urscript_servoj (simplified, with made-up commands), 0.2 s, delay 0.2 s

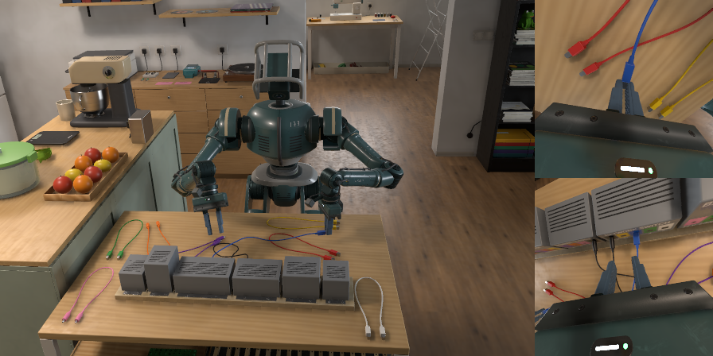R joints 57 28 -34 91 48 -95 33, 602 -187 143, 47 19 -86, 8 -98 -18, 28. L joints 61 42 -58 105 72 -103 -17, 455 193 58, 3 -3 -100, -95 -32 -1, 7. Torso joints 302. Base. Camera 1986 146 1020, -89 -10 -44, -9 100 -4
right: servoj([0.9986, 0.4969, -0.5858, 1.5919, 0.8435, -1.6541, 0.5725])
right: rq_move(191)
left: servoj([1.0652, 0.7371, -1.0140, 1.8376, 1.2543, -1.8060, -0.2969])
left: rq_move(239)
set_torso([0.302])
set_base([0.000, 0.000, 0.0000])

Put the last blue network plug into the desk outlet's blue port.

right: servoj([0.9373, 0.5145, -0.4239, 1.6553, 1.1037, -1.6676, 0.5248])
left: servoj([1.1922, 0.6093, -1.0475, 1.7900, 1.2908, -1.6177, -0.6722])
left: rq_move(255)
set_base([0.000, 0.000, -0.0003])
